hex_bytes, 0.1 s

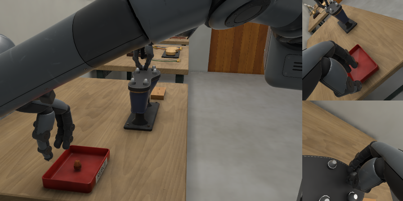R -26 241 1066, 0 100 -1, -89 0 46, 7, tips 16 36 123, 24 57 124, 6 63 124, -13 40 59. L -187 280 483, 0 100 0, -27 0 -96, 30, tips 17 -24 123, 26 -70 125, 6 -70 125, -13 -40 67. Base. Camera 416, 1 34 94, 100 -2 0

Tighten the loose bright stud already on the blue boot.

7FE80180E7FC80596BFFF800800800800800800800800800800800800800800800800800800AF2800800800800800800800800800800800800800800803
